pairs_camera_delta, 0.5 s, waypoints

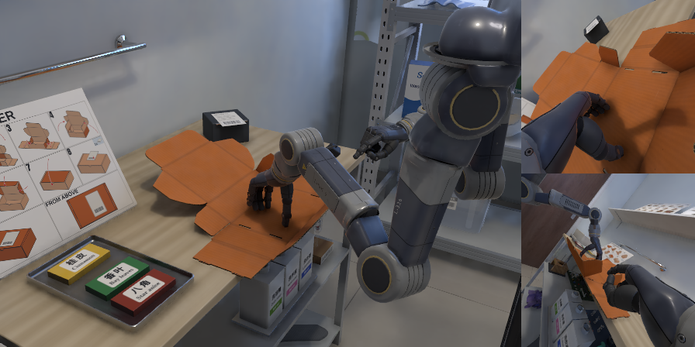R 280 -24 1367, -57 82 8, -68 -41 -61, 0, tips 33 78 94, 29 110 121, 5 40 64, -10 38 59, -22 37 55. L 34 90 1195, -2 91 42, 49 37 -79, 74, tips 15 -3 124, 21 -91 125, 4 -92 125, -12 -92 122, -28 -93 108. Base. Camera 1372, 2 -90 -43

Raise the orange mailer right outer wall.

R: position x=+22 y=+67 z=+42 rotation rx=-3.6 ry=+12.1 rz=+15.0 thumb thumb_x=+0 thumb_y=+1 thumb_z=+1 index index_x=+0 index_y=+0 index_z=+0 middle middle_x=+0 middle_y=+0 middle_z=+0 ring ring_x=+0 ring_y=+0 ring_z=+0 little little_x=+0 little_y=+0 little_z=+0 | L: position x=+0 y=+7 z=+2 rotation rx=-1.2 ry=+0.3 rz=-1.0 grip=+4 thumb thumb_x=+0 thumb_y=+0 thumb_z=+0 index index_x=+0 index_y=+0 index_z=+0 middle middle_x=-1 middle_y=-7 middle_z=+1 ring ring_x=+0 ring_y=+0 ring_z=+0 little little_x=+0 little_y=+0 little_z=+0 | base forward=+0 left=+0 turn_left=+0.0
